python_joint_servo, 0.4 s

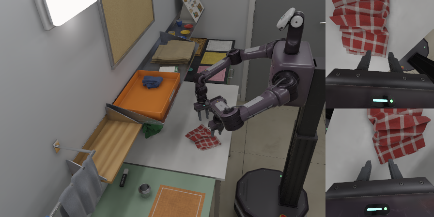R joints 71 15 -90 62 -75 -4 9, 517 -42 83, -11 14 -98, 80 59 0, 42. L joints 73 39 -103 107 -60 -21 98, 413 101 82, 10 -14 -99, -80 -59 0, 42. Torso joints 830. Base. Camera 258 1483 1324, 27 -76 -59, -96 -28 -8
right.servo_j([1.236, 0.258, -1.577, 1.081, -1.301, -0.065, 0.154])
right.gripper.move(0.042)
left.servo_j([1.281, 0.688, -1.804, 1.861, -1.047, -0.365, 1.716])
left.gripper.move(0.042)
torso.move(0.830)
base.move(0.000, 0.000, 0.000)

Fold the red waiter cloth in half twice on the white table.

right.servo_j([1.241, 0.165, -1.634, 0.930, -1.281, -0.019, -0.015])
left.servo_j([1.228, 0.659, -1.805, 1.849, -1.030, -0.433, 1.841])
